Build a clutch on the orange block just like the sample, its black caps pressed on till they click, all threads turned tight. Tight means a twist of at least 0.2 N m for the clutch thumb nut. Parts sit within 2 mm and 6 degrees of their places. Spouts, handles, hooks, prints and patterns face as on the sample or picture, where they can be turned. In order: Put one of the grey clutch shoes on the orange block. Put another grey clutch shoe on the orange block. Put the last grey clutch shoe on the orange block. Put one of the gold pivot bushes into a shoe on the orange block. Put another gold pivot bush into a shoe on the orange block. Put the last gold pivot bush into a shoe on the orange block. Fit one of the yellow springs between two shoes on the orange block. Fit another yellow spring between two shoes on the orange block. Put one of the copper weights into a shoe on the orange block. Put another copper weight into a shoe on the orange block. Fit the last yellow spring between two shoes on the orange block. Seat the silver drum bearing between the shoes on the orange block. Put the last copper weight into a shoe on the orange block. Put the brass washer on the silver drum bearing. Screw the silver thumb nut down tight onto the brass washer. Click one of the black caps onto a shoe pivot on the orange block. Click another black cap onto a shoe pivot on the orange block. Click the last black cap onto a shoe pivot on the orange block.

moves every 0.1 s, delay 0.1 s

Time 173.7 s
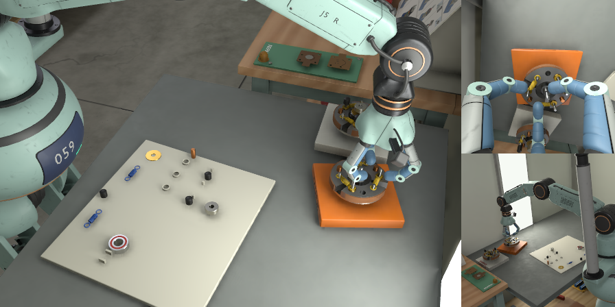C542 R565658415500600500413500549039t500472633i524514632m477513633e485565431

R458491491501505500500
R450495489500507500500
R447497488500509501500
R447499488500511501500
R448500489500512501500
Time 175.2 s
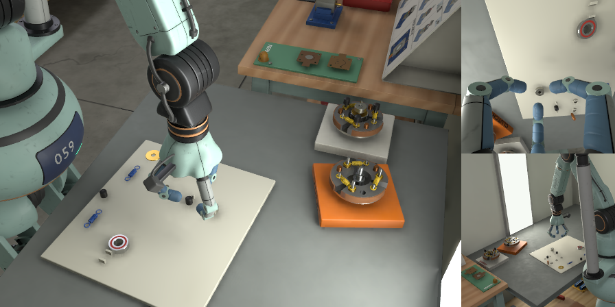C542 R483659395501600500457500590040t500472633i524514632m476514633e448521419

R450511489500513501500
R453513489500512501500
R459515491500511500500
R466516493500509500500
R475517495500507501500
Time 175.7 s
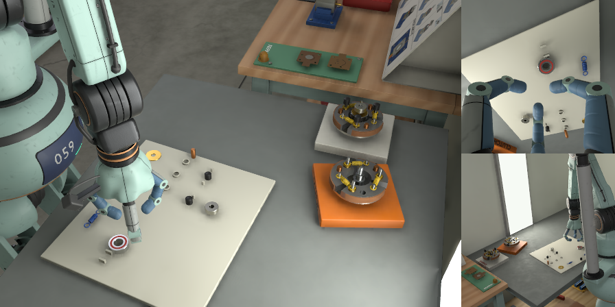C542 R460666389501600500477500597040t500472633i524514632m476514633e443521411

R484518496500505501500
R492515498
R497512500
hold
R500502500
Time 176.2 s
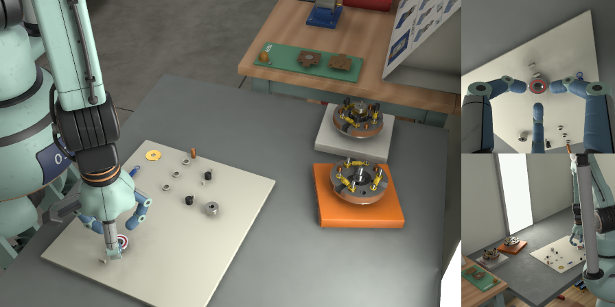C542 R456673388500600500481500598040t500472633i524514632m476514633e445526405

hold
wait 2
R501503500
R501506500
R500507500
R500507500
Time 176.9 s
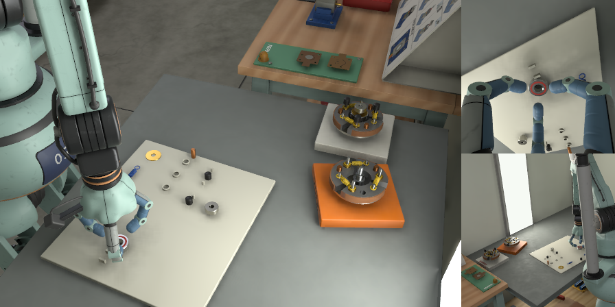C542 R456675388500600500481500598040t500472633i524514632m476514633e446528404

R500507500499500501500
R501506500
R501504500
R500503500
hold
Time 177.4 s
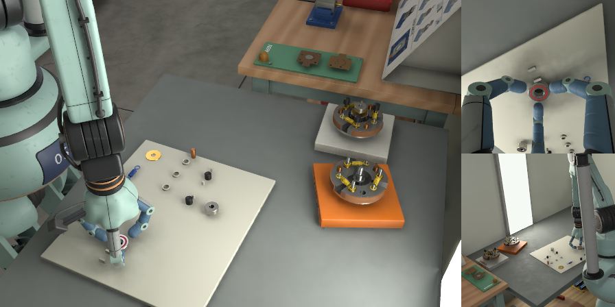C542 R456678388499600499481500598040t500472633i524514632m476514633e448530403

hold
hold
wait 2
R499501500
hold
hold
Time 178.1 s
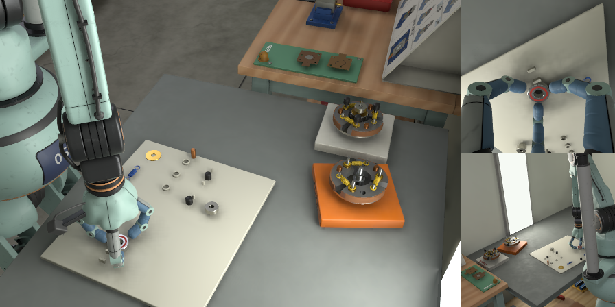C542 R456678388499600499481500598040t500472633i524514632m476514633e448530402

hold
Rt500507500i496498500m504497500
hold
Ri496498500m505497500
Rt500503500i496498500m505498500
Rt500498499i499499499m502499499
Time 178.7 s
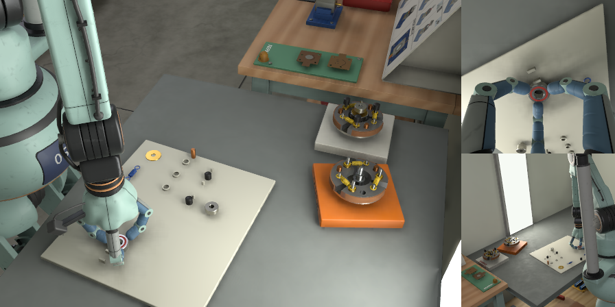C542 R456678388499600499481501598031t500478633i521512633m480512633e448530402

Rt500501498i496497498m504498497
Rt500503497i493496496m507496495
Rt500502499i496498498m504498497
hold
hold
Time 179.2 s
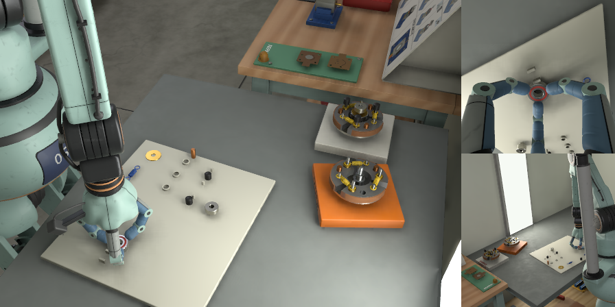C542 R456678388499600499481500598029t500477632i520511632m481511632e448530402

R500494500m503498499
R500487500500500499500
R500479501t500502499i497498498
R504473502t500504499i495497498m506497498
R518471505t500505498i494496497m507497497
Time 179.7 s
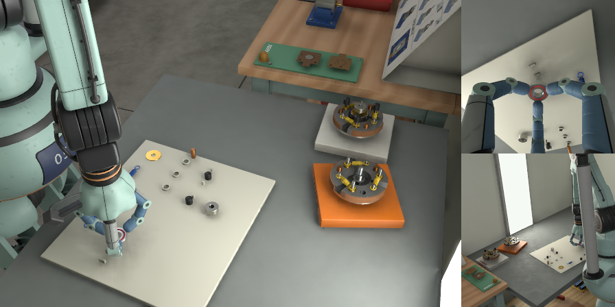C542 R456670389500600499481501598029t500477632i519511632m481510632e443523408

R532472508501501500500t500506497m507496496
R542478511501502500500i493495496m508496496
R547483512500502500500m508496495
R549487513500502500500
R549490513
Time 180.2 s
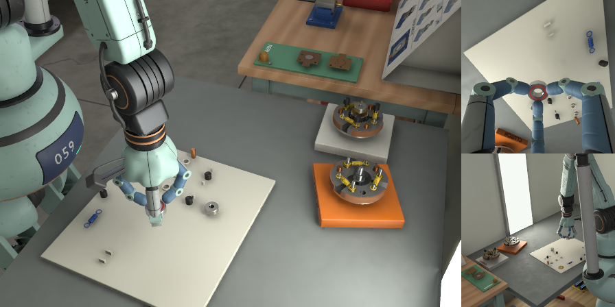C542 R478658395500600499484501599028t500477633i519511632m481510633e446519420

R549493514501502500500t500505497i494496496m507496496
R550494514500502499500t500506497i493495496m508496496
R550495514500502499500t500504497i495496497m506497497
R550495513500502499500
R551496513500502499500
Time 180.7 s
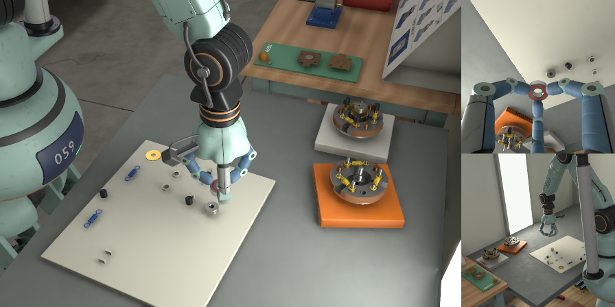C542 R506655403500600499488501599028t500477632i519511632m481510633e456524425

R550498514501502500500
R551499514501502500500
R550499514500502499500t500505498
R550500514500502499500t500504498
R550501513500502499500t500505498m507497496
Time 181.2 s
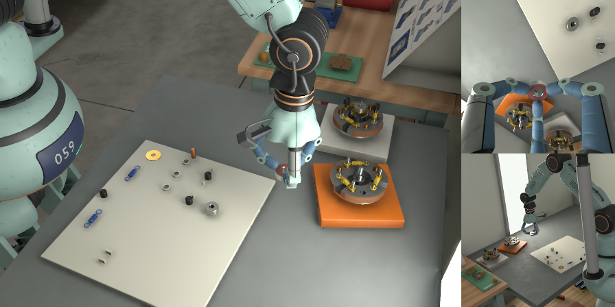C542 R533654411500600500491500600028t500477632i519511632m481510633e469536429

R548502513500502499500m506497496
R546502513500502499500t500505497i495495497m507497496
R542503511500502499500t500506496i494495496m508496495
R536504510500502499500t500505497m507497496
R529505507t500506497m508496496
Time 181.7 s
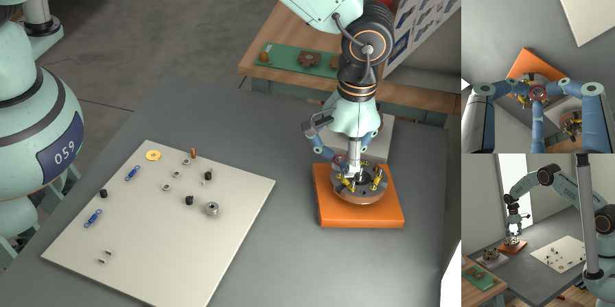C542 R556655418500600500495500600028t500477632i519511632m481510633e480553432

R522506506500501499500t500505497m507496496
R513507504t500504498i496496497m505497497
R506507502
R502505500
hold
